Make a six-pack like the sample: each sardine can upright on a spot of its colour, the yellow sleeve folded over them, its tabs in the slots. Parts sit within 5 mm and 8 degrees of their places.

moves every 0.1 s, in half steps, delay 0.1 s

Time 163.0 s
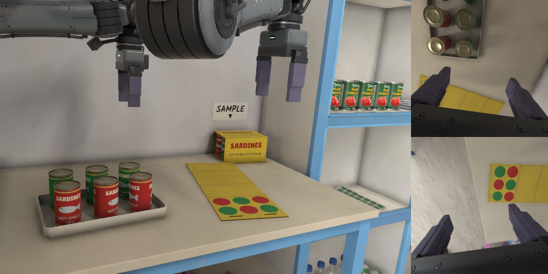C512 R536512428500600500456500590094e492482353 L451525469500600500456500590094e378481418

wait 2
Re512498495
Re520496493
Re520496494
hold
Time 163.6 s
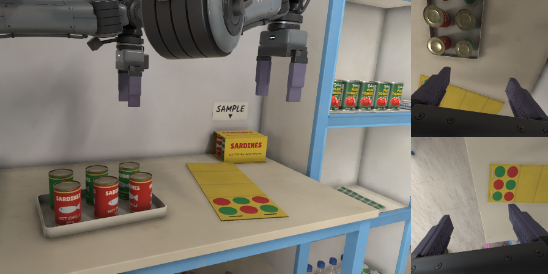C512 R536512428500600500456500590094e495482352 L451525469500600500456500590094e378481418

Re511498498
hold
hold
hold
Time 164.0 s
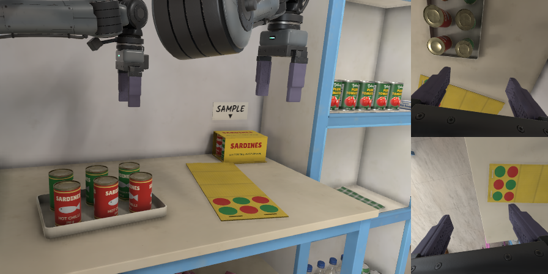C512 R536512428500600500456500590094e497482351 L451525469500600500456500590094e378482418

B501502504
B504506516
B509512532
B513518547
